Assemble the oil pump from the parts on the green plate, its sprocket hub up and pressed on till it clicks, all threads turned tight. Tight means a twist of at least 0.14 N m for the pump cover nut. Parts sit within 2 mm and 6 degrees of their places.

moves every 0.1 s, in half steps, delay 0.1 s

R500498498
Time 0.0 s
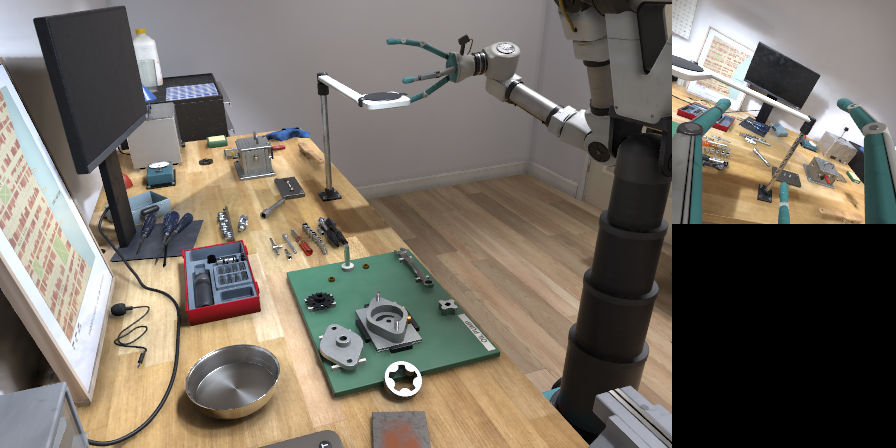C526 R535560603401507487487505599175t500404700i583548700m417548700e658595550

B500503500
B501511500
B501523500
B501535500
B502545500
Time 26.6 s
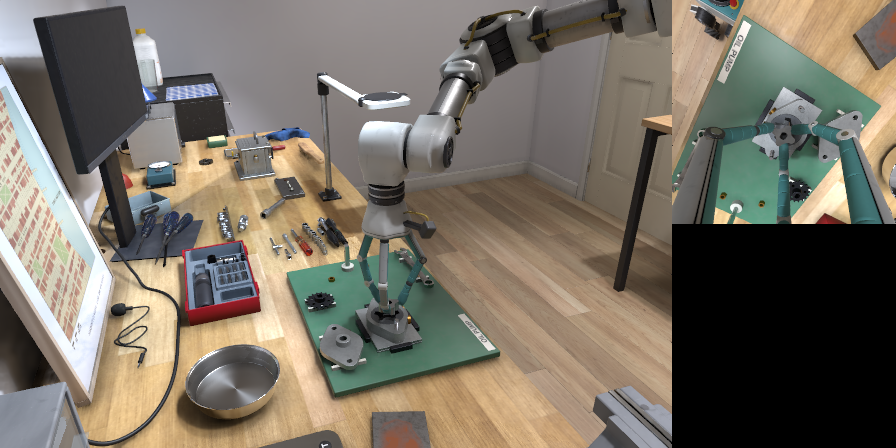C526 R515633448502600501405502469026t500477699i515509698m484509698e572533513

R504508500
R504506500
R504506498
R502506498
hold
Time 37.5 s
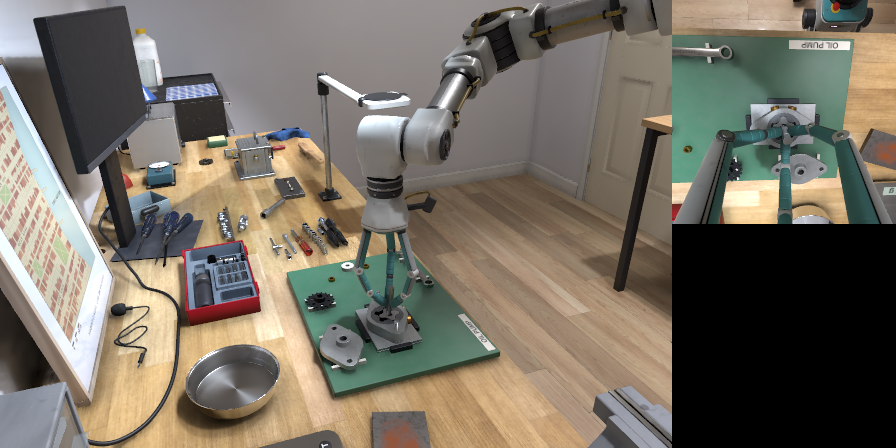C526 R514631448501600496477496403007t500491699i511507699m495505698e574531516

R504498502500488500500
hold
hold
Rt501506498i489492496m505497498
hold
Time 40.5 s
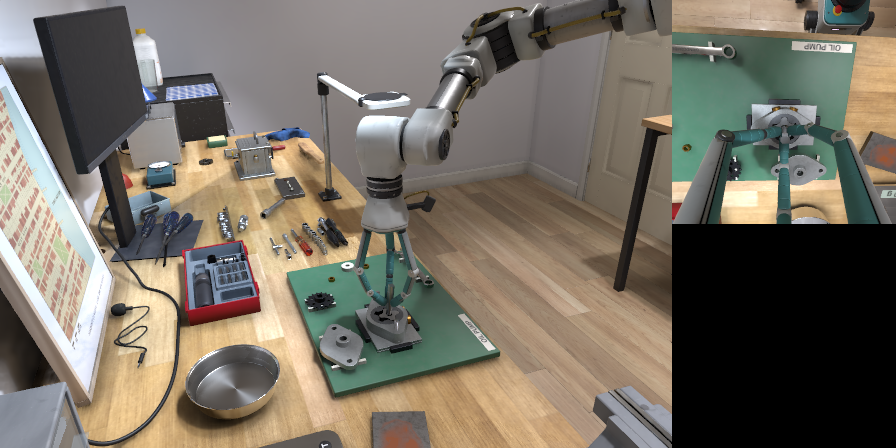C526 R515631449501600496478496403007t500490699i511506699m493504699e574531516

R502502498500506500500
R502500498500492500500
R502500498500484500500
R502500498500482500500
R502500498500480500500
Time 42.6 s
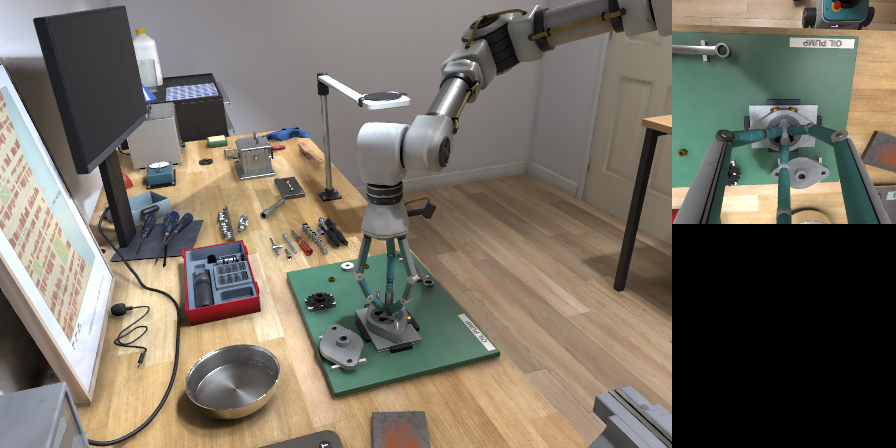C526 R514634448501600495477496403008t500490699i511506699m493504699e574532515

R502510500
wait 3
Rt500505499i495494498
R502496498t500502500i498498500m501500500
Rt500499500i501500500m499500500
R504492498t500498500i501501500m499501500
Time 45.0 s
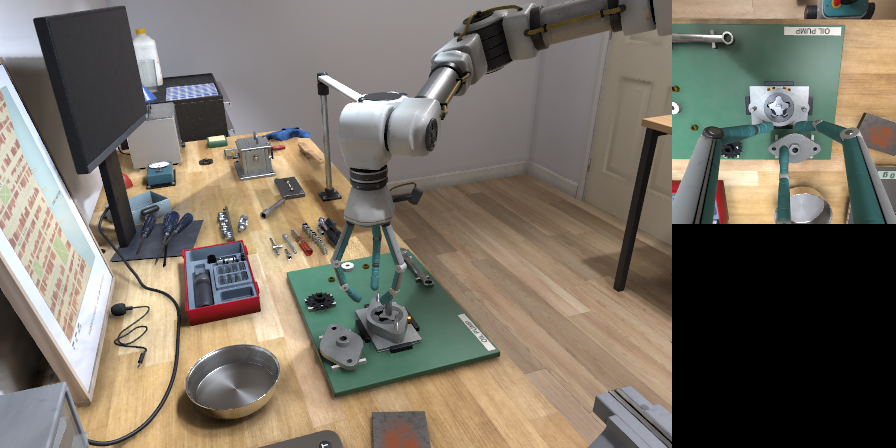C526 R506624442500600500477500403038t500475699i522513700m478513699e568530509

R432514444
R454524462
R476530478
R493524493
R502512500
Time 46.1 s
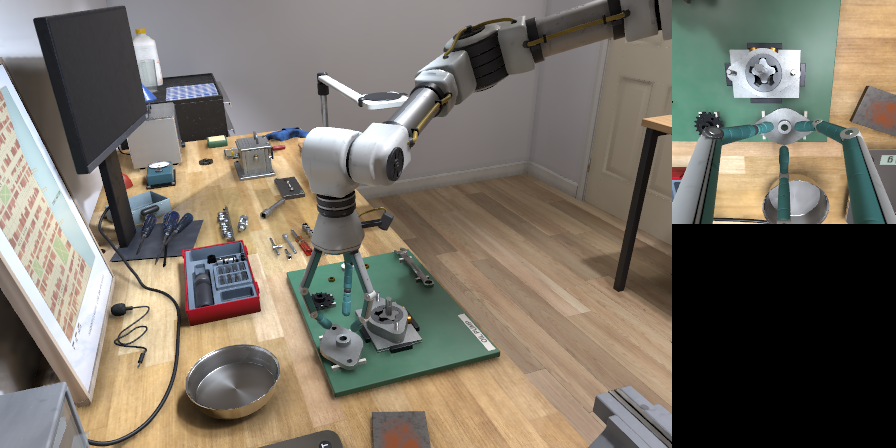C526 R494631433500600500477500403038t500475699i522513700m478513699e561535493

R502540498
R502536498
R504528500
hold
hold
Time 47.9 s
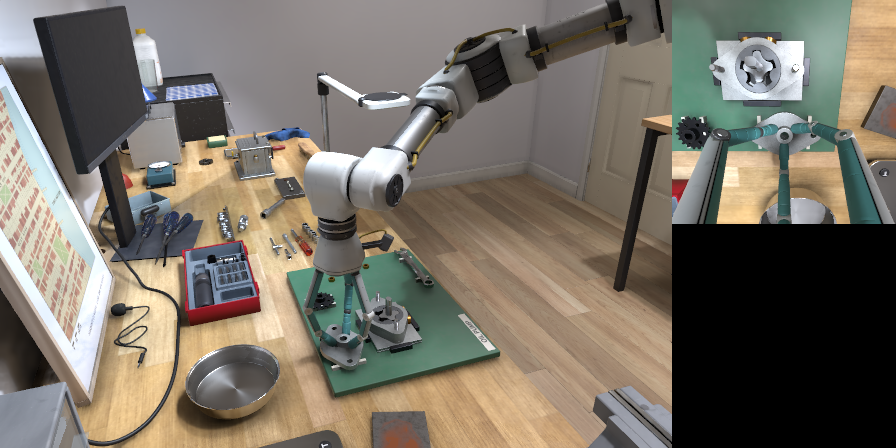C526 R494640433500600500477500403022t500484700i515509700m484509700e561539491

R502488500t500516494e498492500
R502470500e497480506
R506442501
R513416505
R534412521
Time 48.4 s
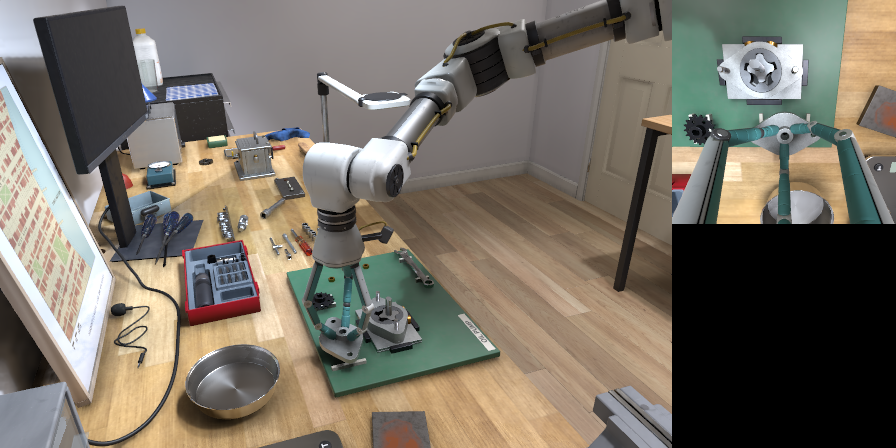C526 R494635433500600500477500403020t500485699i515508699m485509699e561537492

R562426542
R586452560
R593474565t500514495i479489491
R584488558
R567496544
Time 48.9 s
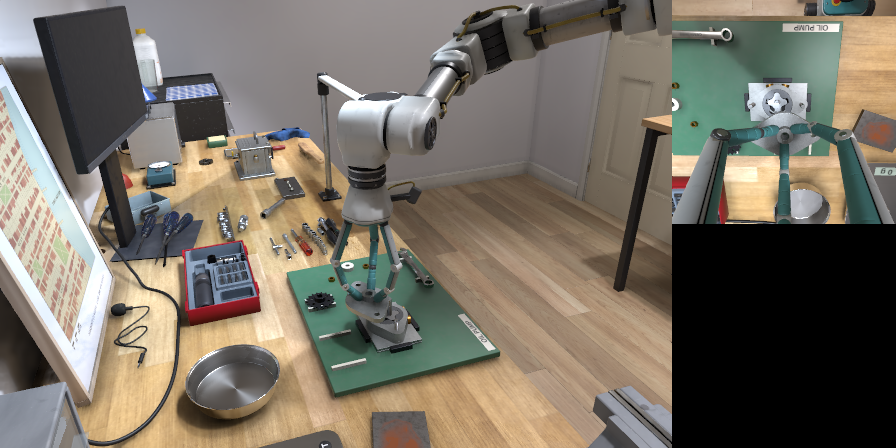C526 R508623443499600500477500403020t500485699i515509699m485509699e568530508

R543496528
hold
hold
hold
hold
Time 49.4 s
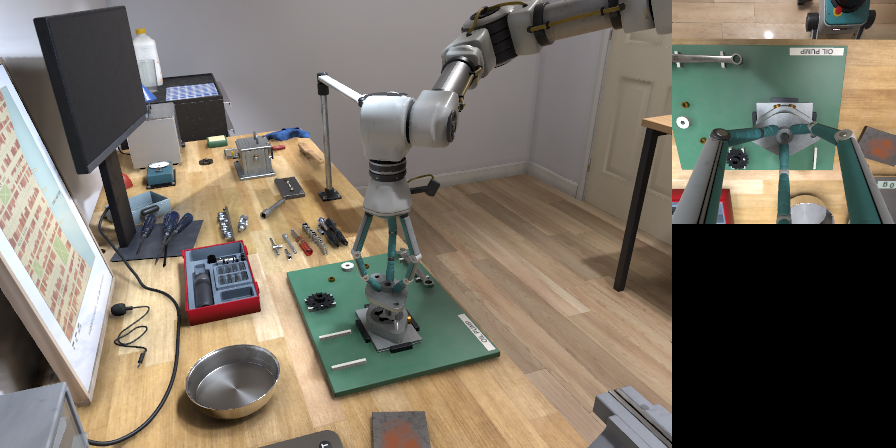C526 R515623448500600500477500403020t500485699i514509699m485509699e573529516

R504496498
hold
R504502500498500502500
R506506499496500504500
R506510501
R506508499
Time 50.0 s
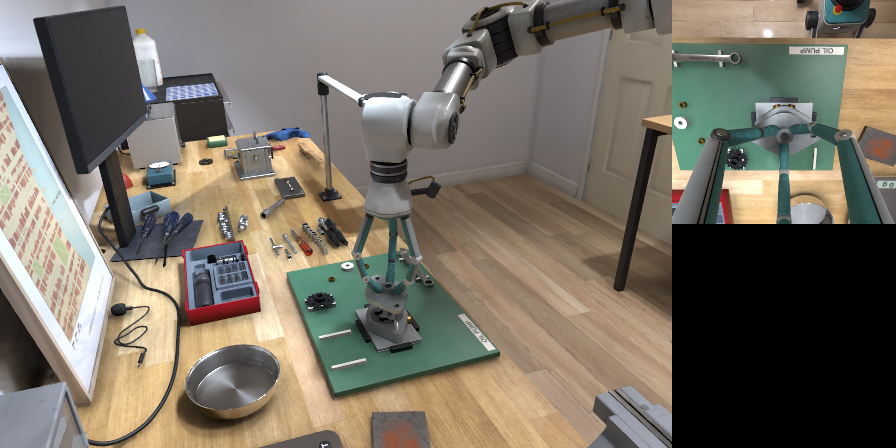C526 R515624448499600499477499403020t500485699i514509699m485509699e574529517

R502508500500500502500
R502506498
R502506500
R504504500
hold
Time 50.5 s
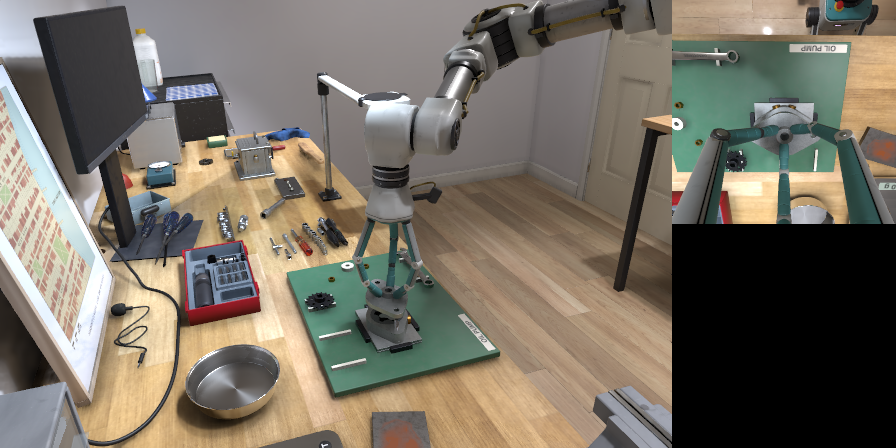C526 R515626448498600499477498403020t500485699i514509699m485509699e574530517

hold
hold
R504502498
R504508498
R502512500
R502514500e498500498
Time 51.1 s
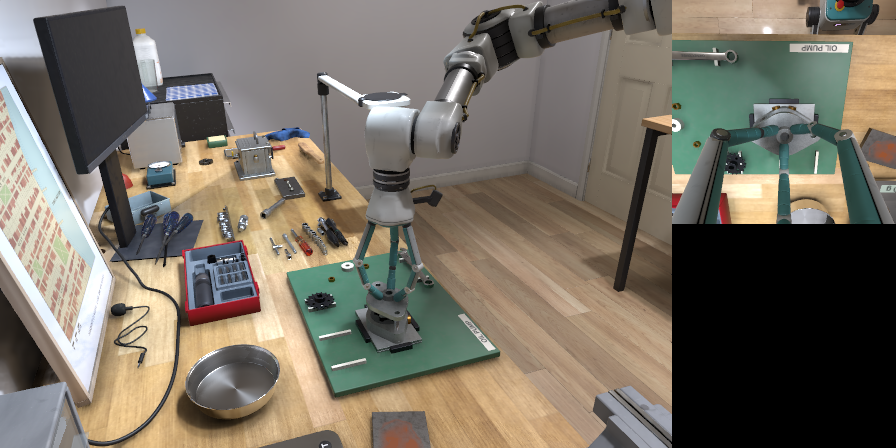C526 R515628448498600499477498403020t500485699i514509699m485509699e574530517

R502514500
R502514498
R502516498
R504516498
R504514498
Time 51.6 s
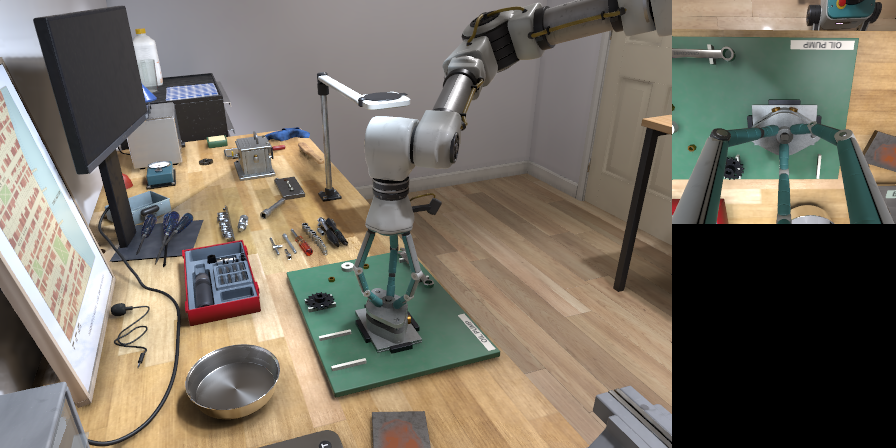C526 R515632448498600499477498403020t500485699i514509699m485509699e574531516

R502512498
hold
R502502500
hold
Ri480489492m522488490
hold
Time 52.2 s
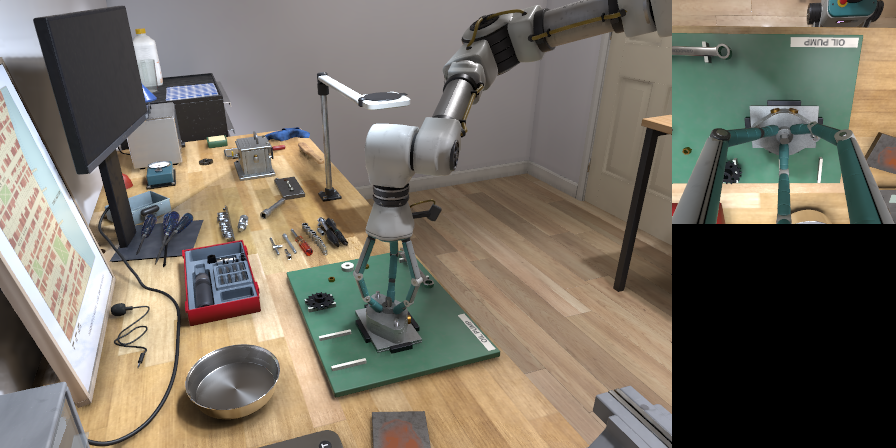C526 R515634448498600499477498403020t500485699i514509699m485509699e574532515

hold
Rt500507498i490494497m511494496
R504496500t500499500i499500500m500500501
R504494500i501500500m499500500
R502492500t500499500i501501500m499501500
R502482498t500498500i502501500m499501500
R502470500t500497500i502501500m498501500
R502454502502500498500t500493500i505503500m495502500
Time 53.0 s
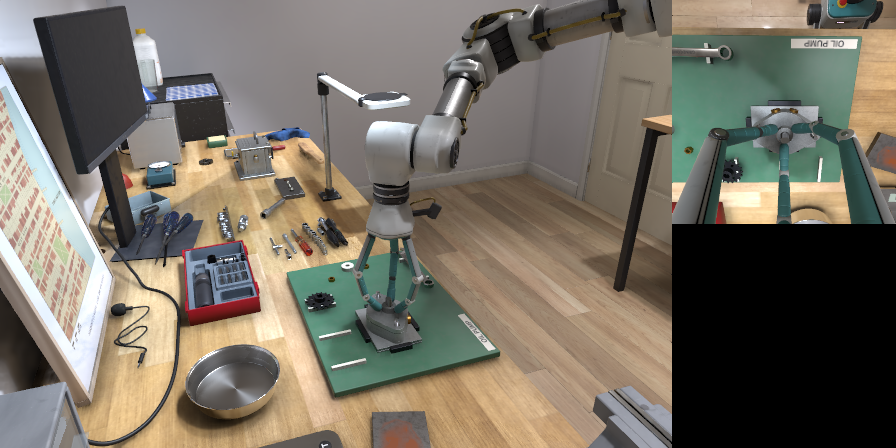C526 R515633448498600499477498403026t500482699i517510699m482511700e574532516

R501446506m496502500
R499446510502500496500
R499454514i501500500
R499468512502500498500t500499501
hold
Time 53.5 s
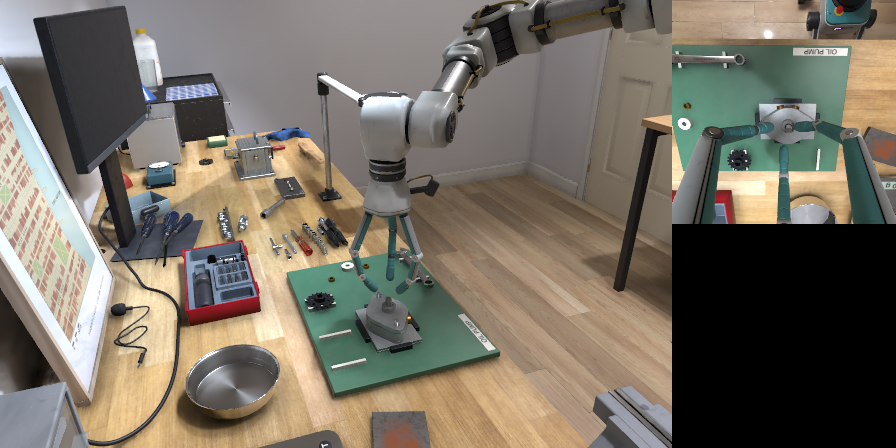C526 R515623451499600499476499403037t500476699i522513699m478512700e574528518

hold
hold
Ri501500500
R504498500t500490502i509505502m491505502
Rt500467505i529517505m471517505
Rt500450503i548528503m452528503
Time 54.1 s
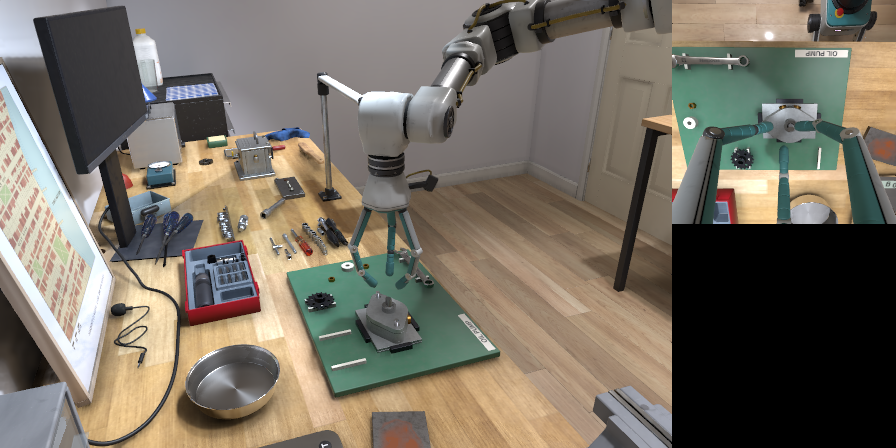C526 R515622451500600500477500403041t500473700i524513700m476513700e574527518

Rt500450498i550529497m450529497
Rt500462494i533519494m467519494
Ri515509496
Rt500491498
hold
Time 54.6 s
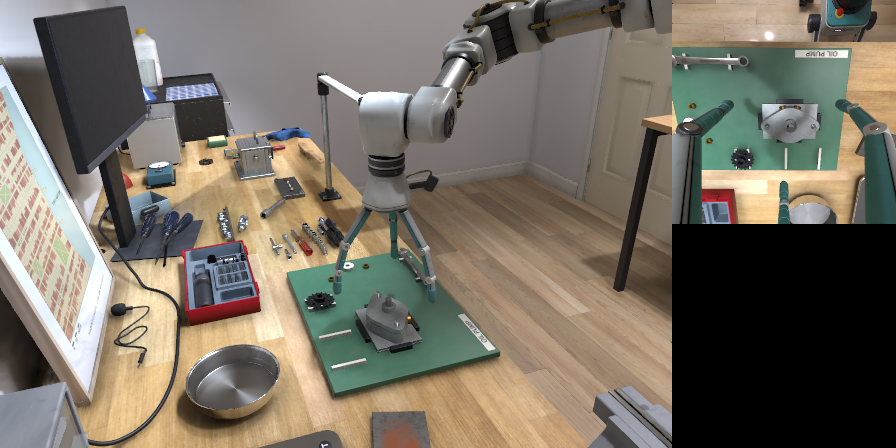C526 R515622451500600500477500403175t500406700i582547700m418547700e575527518

R502496502t500504500i497498500m503499500
R500498518500494500500t500510500i492495500m508496500
R496498539500486500500t500513500i490494500m511494500
R494500559500476500500t500512500i490494500m510494500
R493500573500466500500t500512500i490494500m510494500
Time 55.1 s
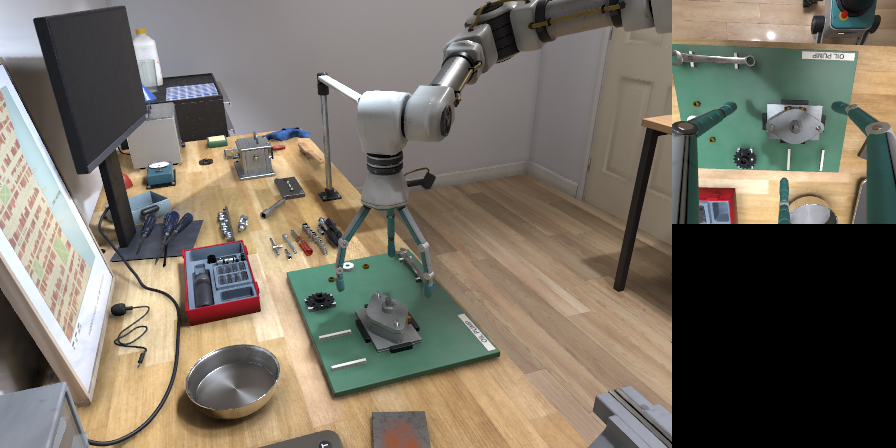C526 R514622455500600500481500402156t500416699i574543700m427542700e575527519

R491500575500460500500t500512500i490494500m510494500
R491498573500458500500t500512500i490494500m510494500
R493498567500458500500t500512500i490494500m510494500
R492498565500458502500t500512500i490494500m510494500e520484522
R494498561500456502500t500512500i490494500m510494500e516482519
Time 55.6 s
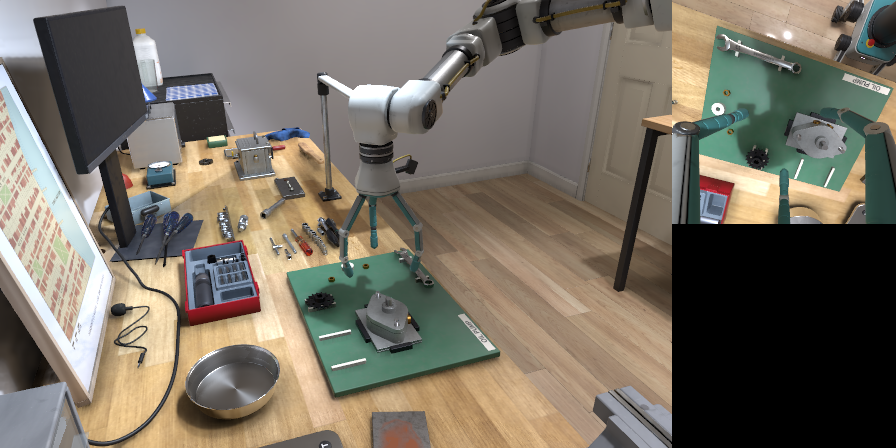C526 R512623471500600500510500401119t500435699i558533700m443533700e581524525

R494498561500456502500t500512500i490494500m510494500
R494500559502456500500t500512500i490494500m510494500
R494500561502458500500t500512500i490494500m510494500
R494498559500458500500t500512490i490494499m510494497
R494498561500458500500t500512480i489494489m510494487
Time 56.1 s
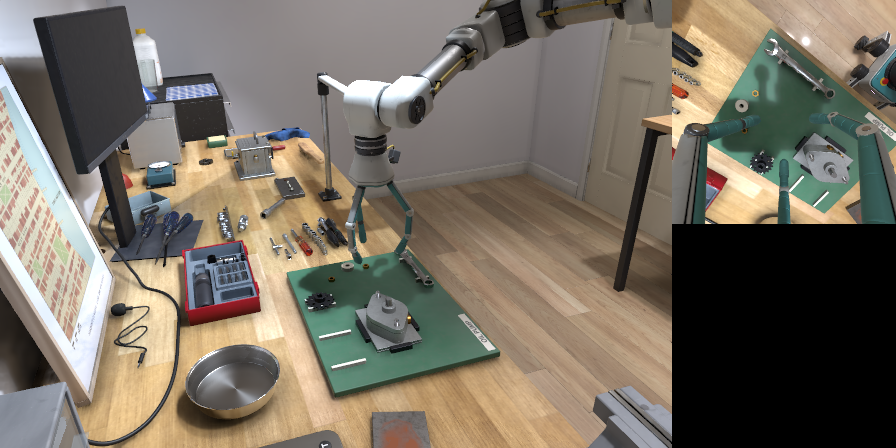C526 R510623484500600500541500409081t500455699i542524700m459524699e585521529

R494498563500456500500t500512470i489494479m510494478
R492504565500456500500t500511479i490494471m510494473
R492516565500456502500t500511489i492495479m509495481
R492532563500458502500t500510498i492495489m509495490
R497550549500464502500t500506499i492496497m508496497
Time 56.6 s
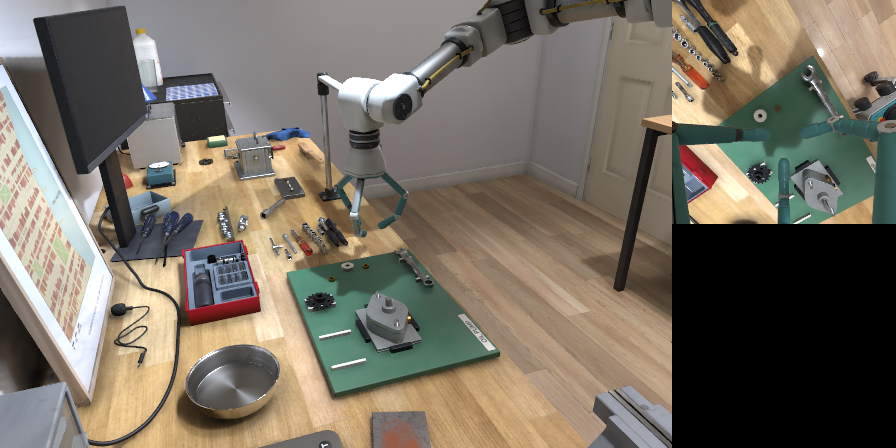C526 R508625498500600499568500426040t500475668i524514669m476514669e588520532

R499562530502470500500t500505500i495498500m505497500
R501560514t500503500i495498500m504497500
R502550504t500502499i498499499m501499499
R502528500500498502500t500505497i495497497m505497497
Rt500501500i499499500m501500500
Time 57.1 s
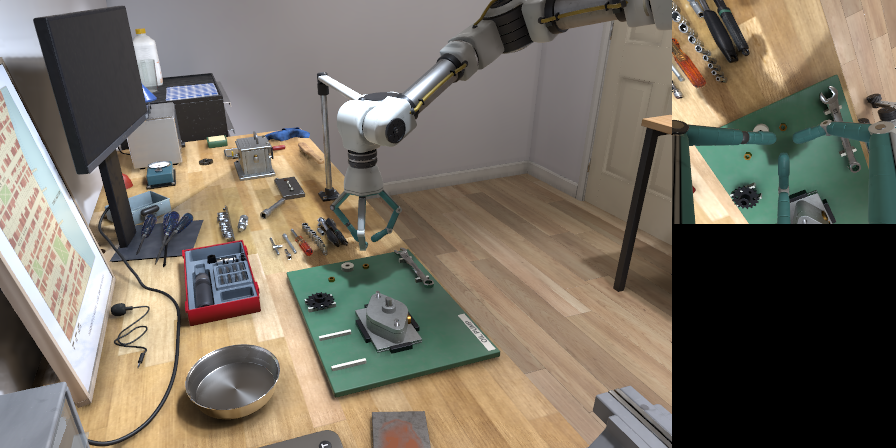C526 R507637503501600500579500438024t500482667i516510667m484509667e587523530

R502500500t500502499i497498499m503498499
Rt500498502i501500502m499501502
hold
hold
R502516500500498500500t500499500
R502536500
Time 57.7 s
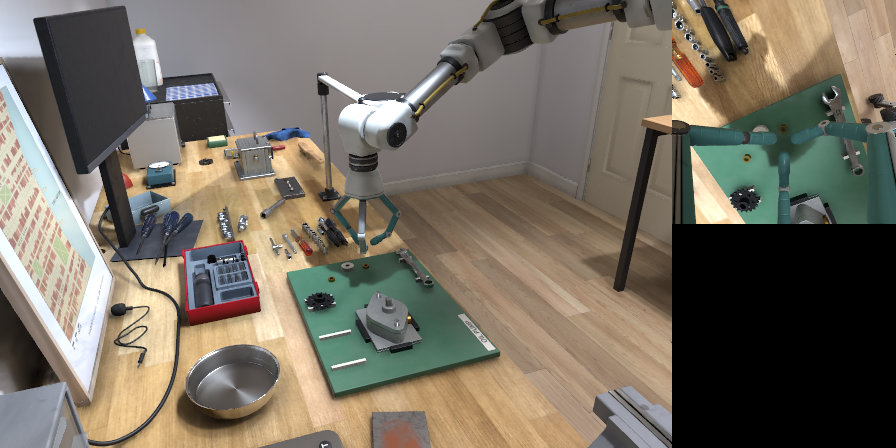C526 R507638503500600500579500438021t500483668i515508668m485509668e587524530

R502554498500496500500
R502560498e480526476
R502554498
R502544500
R502526500
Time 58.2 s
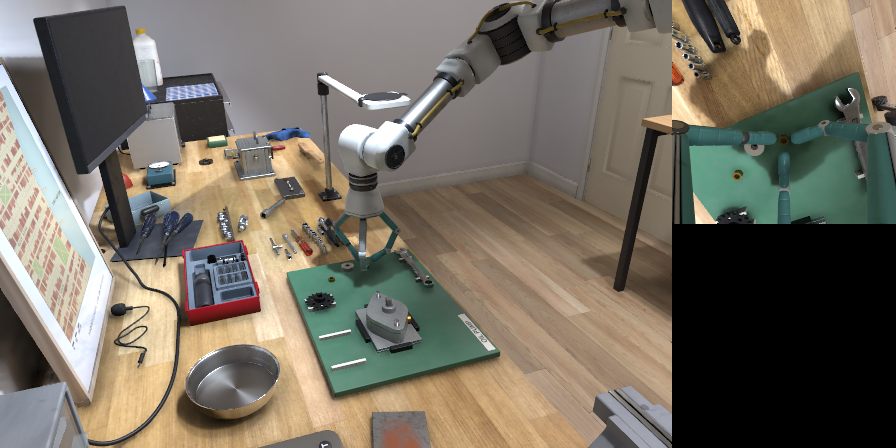C526 R507650503500600500580500440022t500482667i515508668m485509668e584528527

hold
R504500498
hold
hold
Rt500504501i495498500m504497500
hold
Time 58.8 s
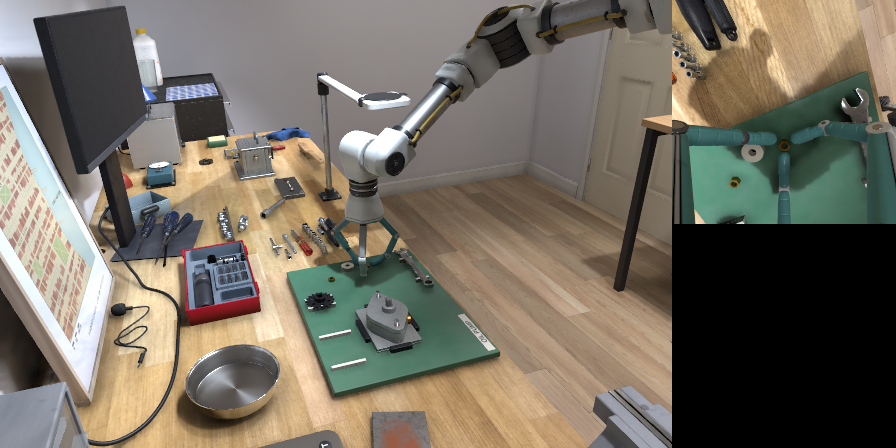C526 R507652504500600500580500440022t500483667i515508668m485509668e583530525

Rt500504501m504497500
Rt500504501i496497500m505498500
Rt500504501i496497500m505498500
Rt500499500i499499499m501500499
Rt500501498i497498497m503498497
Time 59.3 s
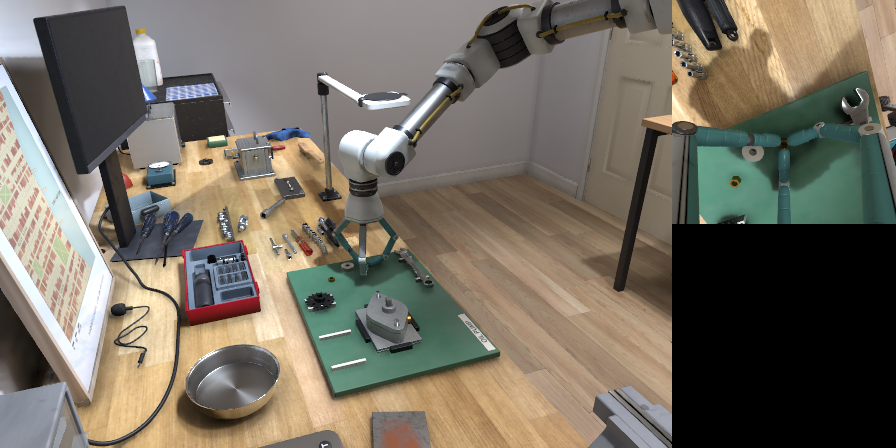C526 R507652504500600500580500440009t500489668i510506668m490506669e583530525

Rt500503497i495498496m505497496
R504488500m504497497
R504468498t500503499i496498498
R504440498500494500500m504498498
R503412494500486500500
